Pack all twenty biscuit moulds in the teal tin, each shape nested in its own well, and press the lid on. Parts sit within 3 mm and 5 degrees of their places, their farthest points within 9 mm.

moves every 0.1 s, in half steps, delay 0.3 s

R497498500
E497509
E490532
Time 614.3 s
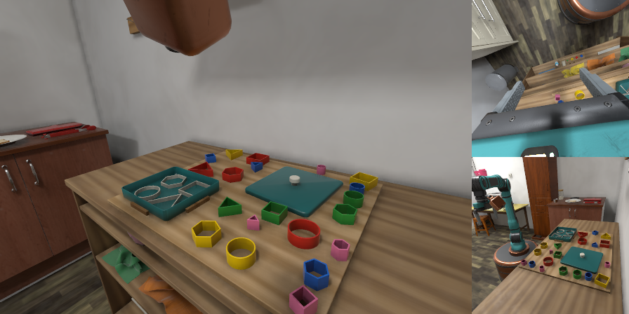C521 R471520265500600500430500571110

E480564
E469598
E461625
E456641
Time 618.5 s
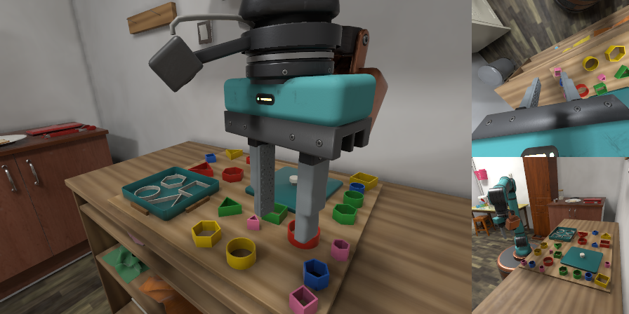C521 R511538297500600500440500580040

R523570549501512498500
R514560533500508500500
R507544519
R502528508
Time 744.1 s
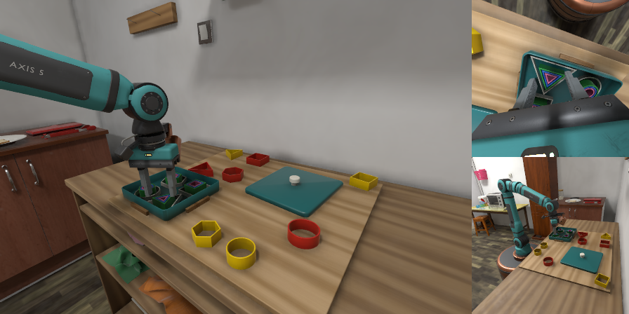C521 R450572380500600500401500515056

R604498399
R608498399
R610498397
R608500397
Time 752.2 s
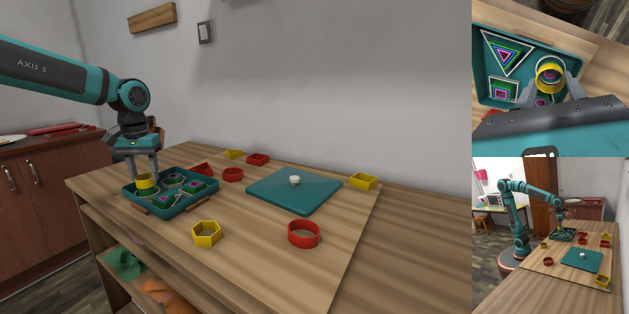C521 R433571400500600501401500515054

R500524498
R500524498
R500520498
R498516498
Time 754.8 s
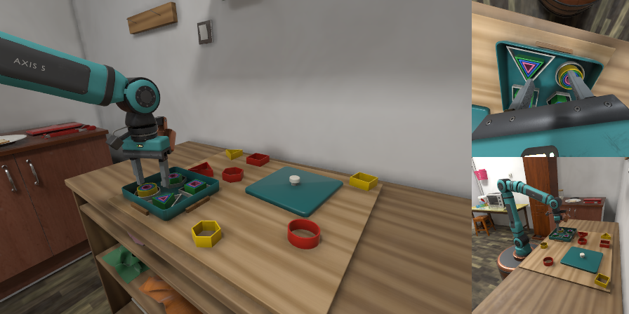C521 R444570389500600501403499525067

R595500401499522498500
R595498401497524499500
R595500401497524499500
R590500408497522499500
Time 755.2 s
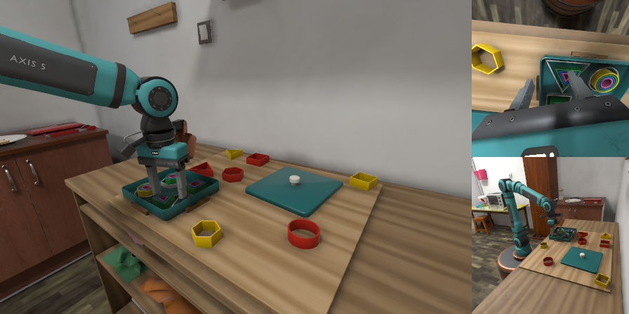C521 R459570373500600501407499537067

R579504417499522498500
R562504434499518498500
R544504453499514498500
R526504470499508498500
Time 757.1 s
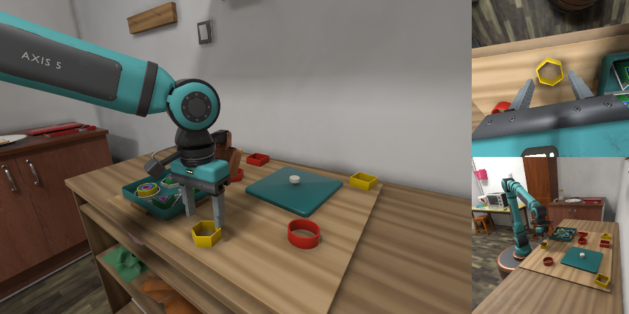C521 R482572350501600501417500556067

R498530501
R497522500
R499512498
R499506498
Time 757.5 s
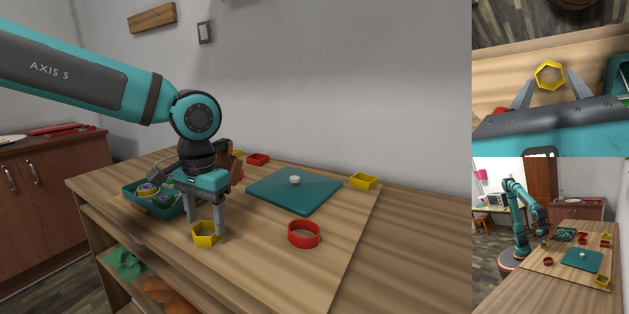C521 R482577350500600500418500557067

hold
hold
R497498500500500500484
hold
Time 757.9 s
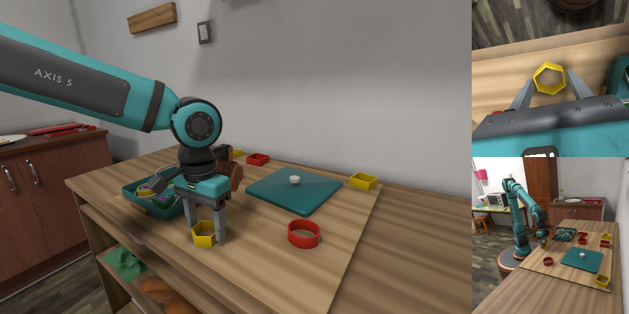C521 R482580350500600500418500558067

hold
hold
hold
R500498500500500500496
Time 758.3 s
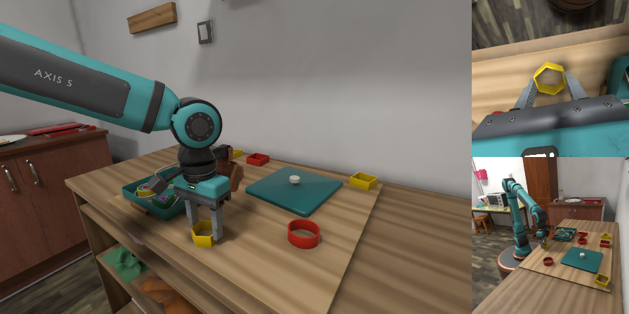C521 R482580350500600500418500557054

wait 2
R494484509500498500500
R488470521500496500500
R475450542502490499500
R466438563502486499500
R453436587500482500500
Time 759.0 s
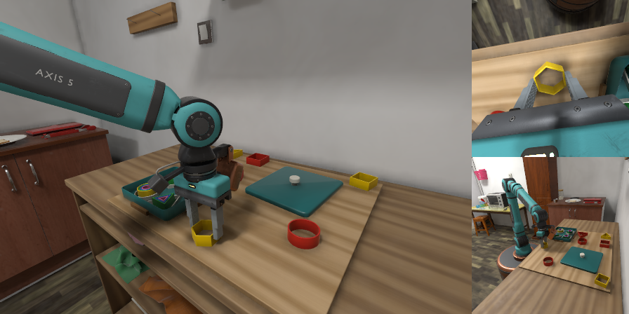C521 R482579351500600500418500557054

R445444604500480500500
R439464616501480502500
R437480621503478501500
R437492621503478501500
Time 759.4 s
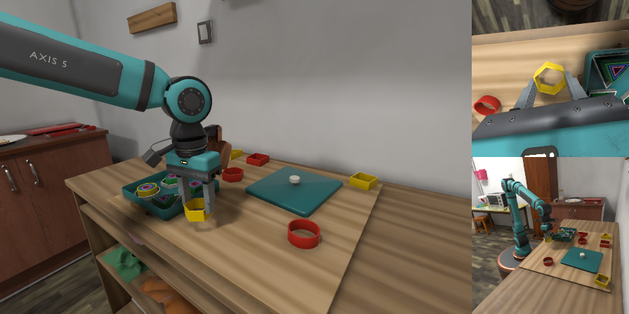C521 R476570361500600500414501550054

R437498622501478502500
R436500621500480500500
R435500622500480500500
R436500620502480499500
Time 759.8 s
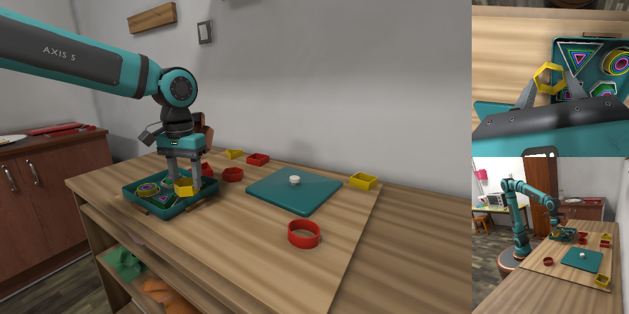C521 R466566381500600500408500539054

R439504618503480501500
R444508608503480501500
R452512595502480501500
R464514569502484501500
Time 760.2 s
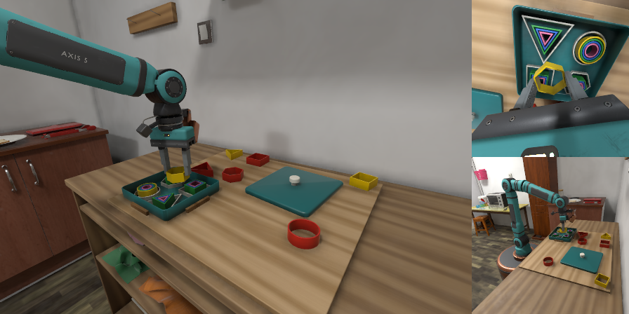C521 R456567401501600499404501529054

R475514546502488502500
R486512523
R494508509
R498504502
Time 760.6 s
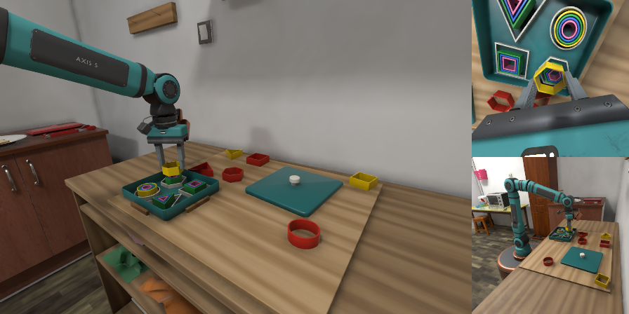C521 R448569416500600500402500518054

hold
hold
hold
hold
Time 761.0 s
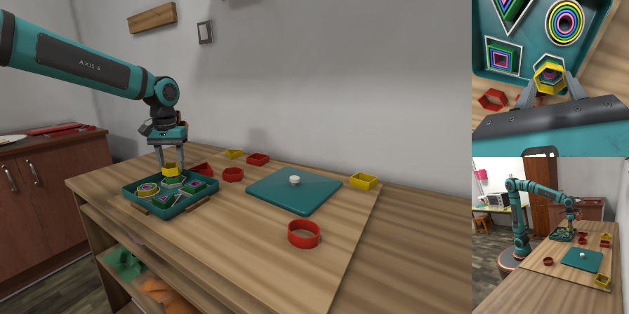C521 R447570418500600501401500516054

hold
R500498498
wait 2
R499502496
R499506496
R499514496
R500518498
R500522498498500500500
R500524498
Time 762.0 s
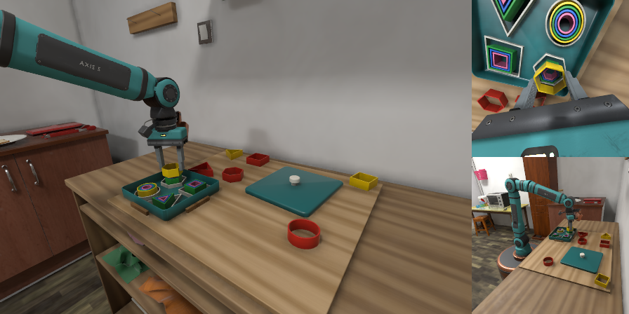C521 R448571418500600501401500516054

R500524498
R498524498
R498520500
R498516498
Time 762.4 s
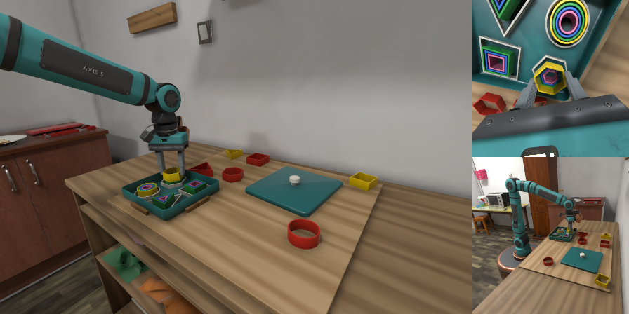C521 R448575418500600500401500516054

hold
R500504498
hold
hold
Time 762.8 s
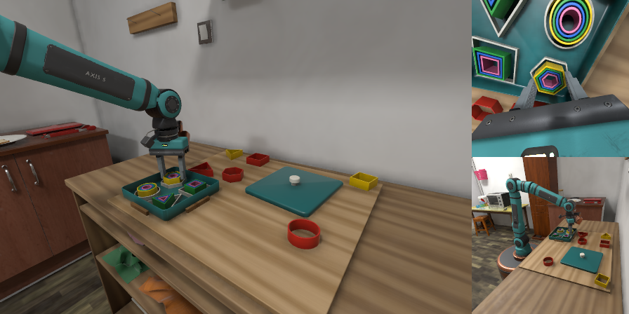C521 R447579418500600500401500516054

R500500500500500500510
R500500498500500500506
hold
hold
R500490498
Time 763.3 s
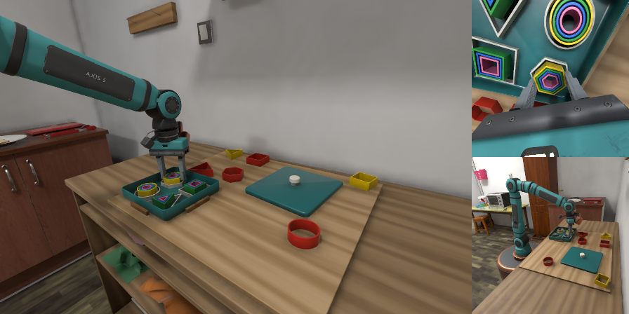C521 R448579418500600500401500516063

R498480500
R500466500
R502454498
R515452495500496500500
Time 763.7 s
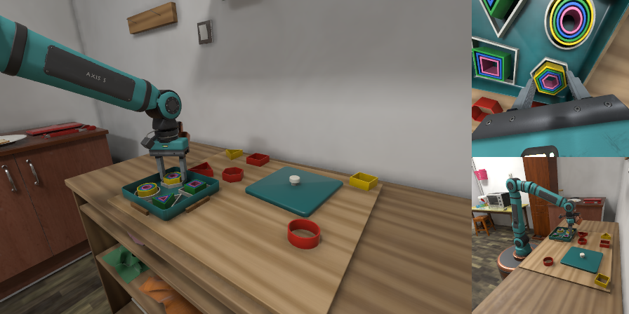C521 R448579418500600500401500516060

R534462494502492500500
R560476492500486500507
R589488489500482500500
R613494485500480500500
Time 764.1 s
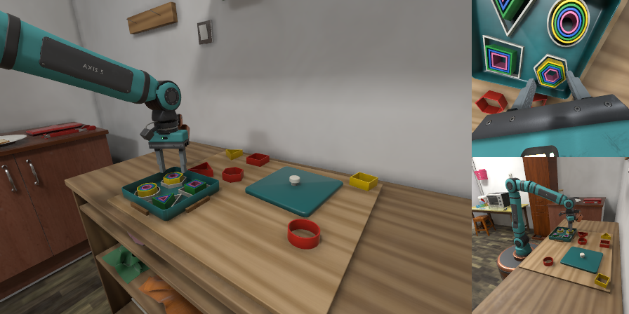C521 R449572418500600500401500515060

R629498483500480500500
R637498482500480498500
R639498482500478498500
R642498482500478498500
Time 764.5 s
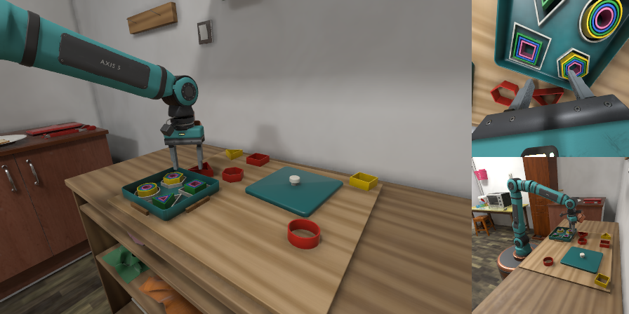C521 R463570416499600500400499506067

R640498483500478498500
R641498483500480498500
R640498483500480498500
R641498482500478500500
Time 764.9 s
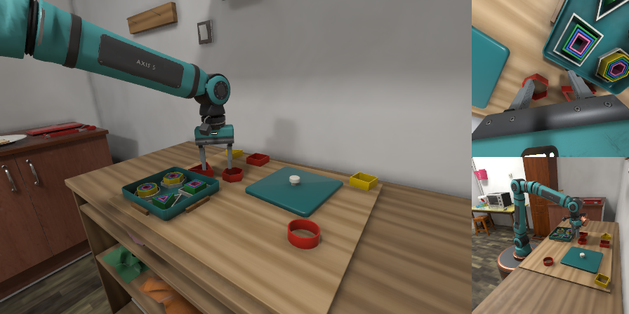C521 R487570413500600500400500493067

R642498482500478500500
R641498484500478498500
R640498484500478498500
R640498482500478498500
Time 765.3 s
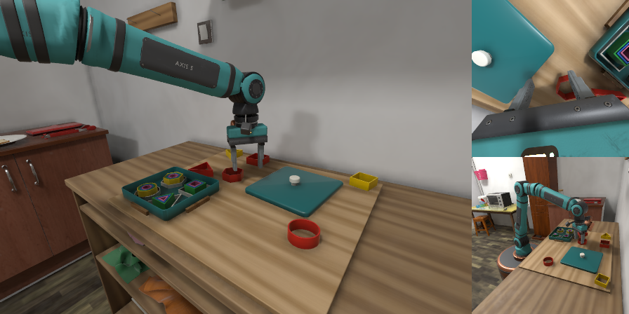C521 R510570411499600500402499481067

R640498482501478498500
R639498482499480497500
R639498484499480497500
R640498485498480499500
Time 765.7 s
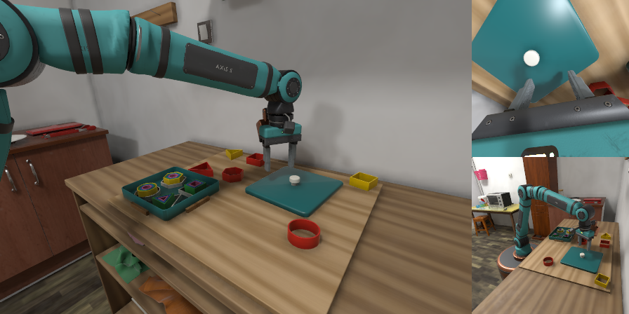C521 R534570408499600501405500469067

R641498484500478500500
R639498483500478500500
R637498484501478498500
R630500485501480498500
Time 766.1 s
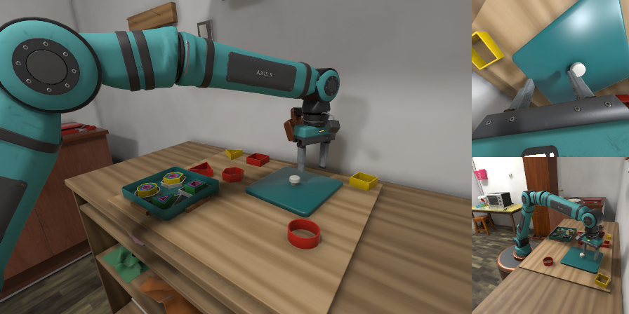C521 R557570405500600500409500458067

R615502487499480497500
R591504489499482497500
R564504493499486497500
R538502494
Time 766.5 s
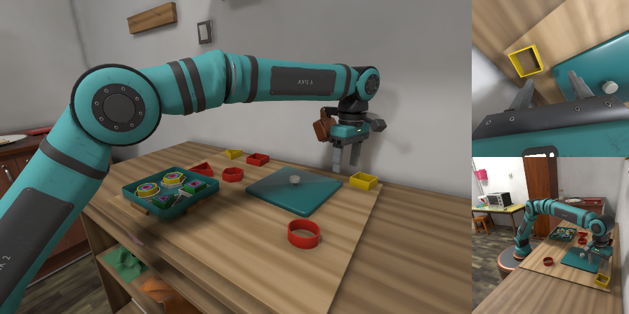C521 R580571403499600501415500447067

R517500497500496500500
R506500499
R499498502
hold
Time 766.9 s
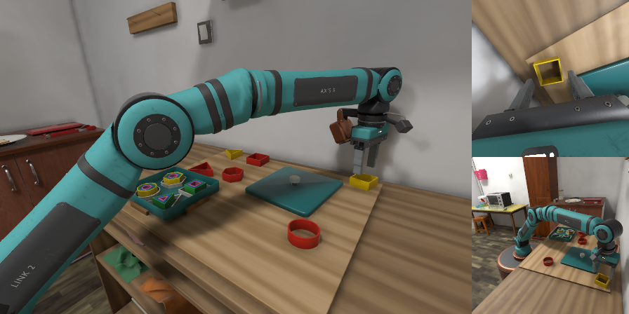C521 R591572402500600501419500441067

hold
hold
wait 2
R494496501
hold
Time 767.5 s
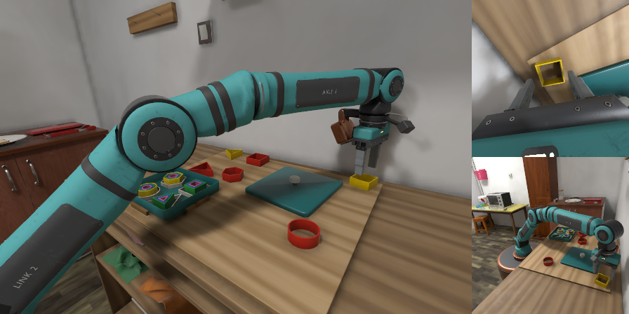C521 R592572402500600500420500440067

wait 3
R497508500
R497518500
R497530500
R498534499
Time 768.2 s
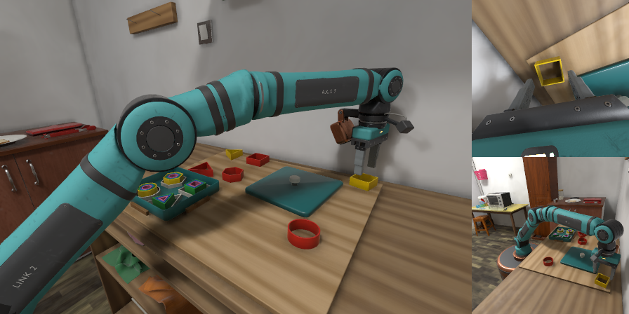C521 R591572402500600500420500440067

R497530498
R497522498
R497512500
hold
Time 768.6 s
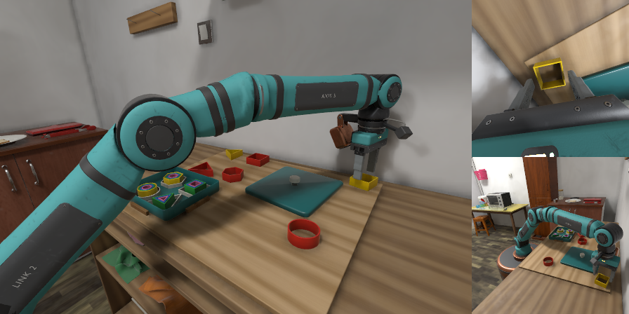C521 R591576402500600500420500440067

hold
R497496500498500499484
hold
hold
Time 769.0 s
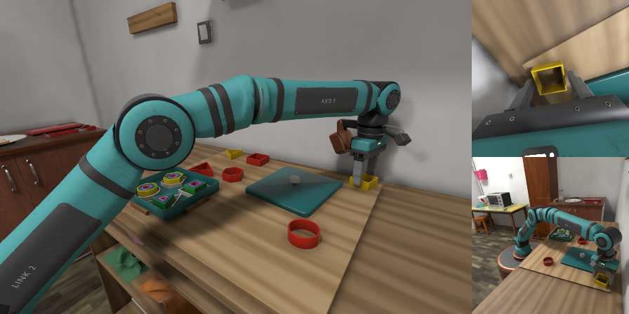C521 R591580402500600500420500440067

hold
hold
R498496499500500500496
hold
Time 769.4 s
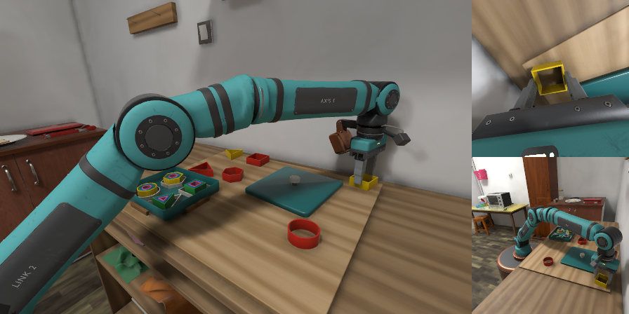C521 R591580402500600500420500440054

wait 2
R494484501
R489470502500504500500
R472448501501512498500
R450436500501520498500
R420432499501528498500
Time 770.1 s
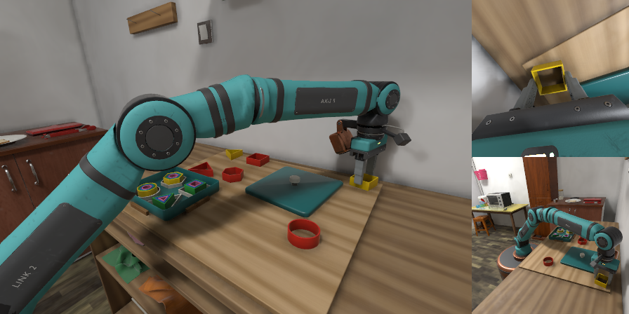C521 R591580402500600500420500440054

R393440499500534500500
R372460499500540500500
R360478499500542500500
R352492500500542500500
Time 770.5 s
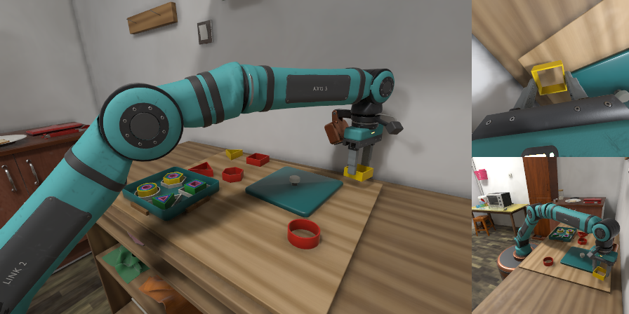C521 R585571402501600500415501448054

R353496498502542501500
R351496500502540501500
R352496499502540500500
R351496500500540500500
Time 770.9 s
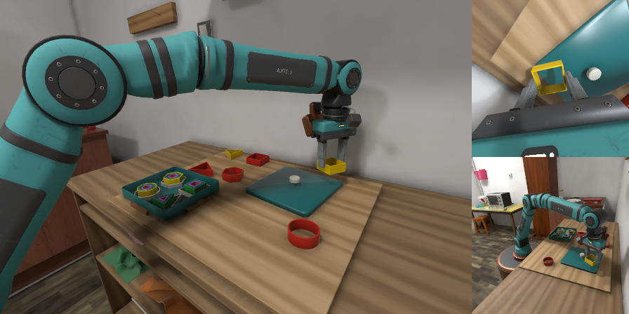C521 R563566402501600500405501469054

R351496500500542502500
R352496500500542502500
R352496500500542502500
R352498499500542500500
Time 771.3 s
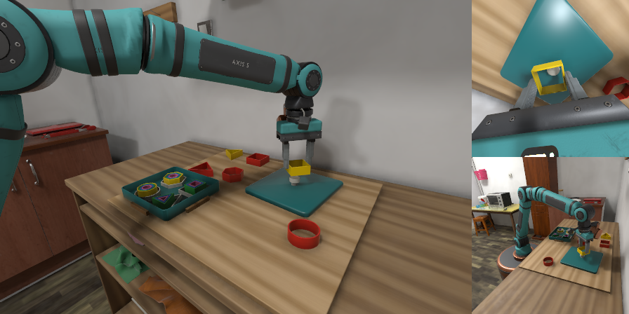C521 R539566402501600500400501492054

R351496500500542500500
R352496498500540500500
R352496499502540500500
R354500499502540499500
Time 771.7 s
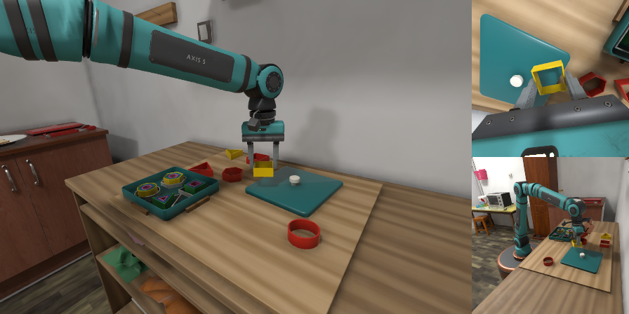C521 R515566402501600500401501516054

R357502498501542502500
R369506499501540502500
R388510500501538502500
R417512499500530500500
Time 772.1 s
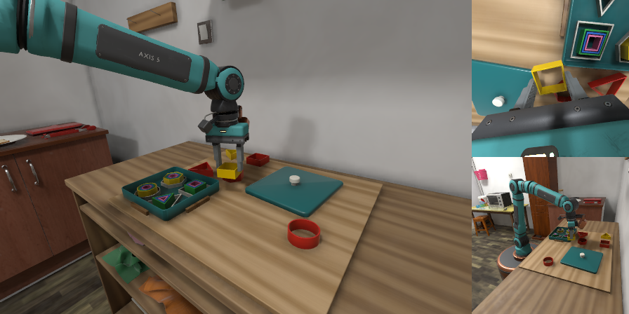C521 R491566402501600500408501539054

R442514499500522500500
R469512498
R486508498501506502500
hold
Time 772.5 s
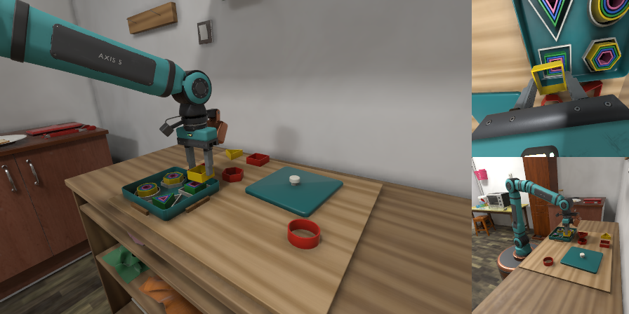C521 R471568402501600500419501558054

hold
hold
hold
hold
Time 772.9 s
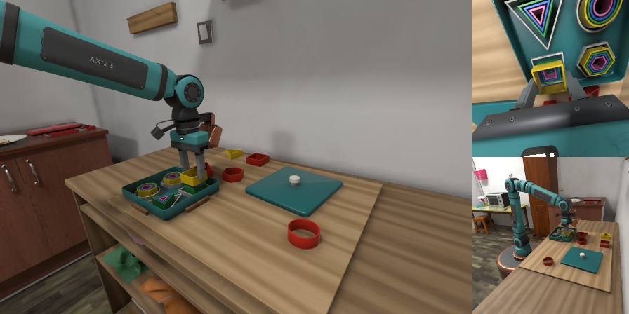C521 R468570402501600500422500563054

hold
R502498499
hold
hold
R499498498
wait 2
R497502500
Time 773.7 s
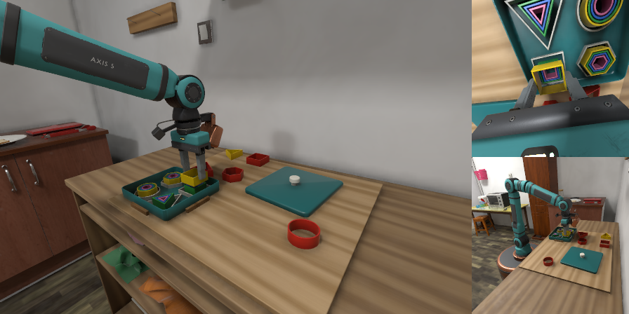C521 R468570402500600500422500563054

R497506500
R499514498
R499518498
R499522498
R499524498
R499524498
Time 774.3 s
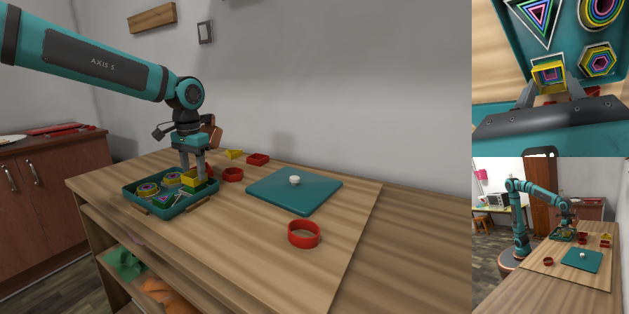C521 R468571402501600500422500563054

R499524498
R499520498
R499516498
hold
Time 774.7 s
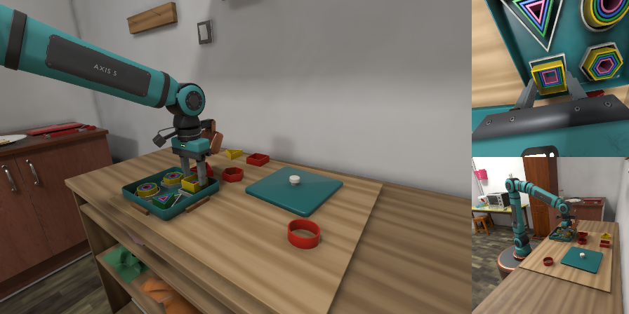C521 R468575402500600500422500563054

R500504500
hold
hold
R499500498500500500510
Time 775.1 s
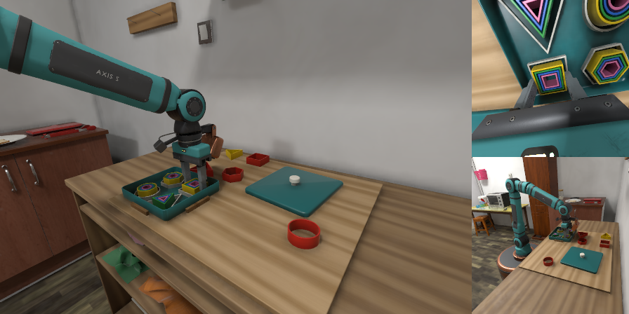C521 R468579401500600500422500563054

R497500500502500499506
hold
hold
R499490498
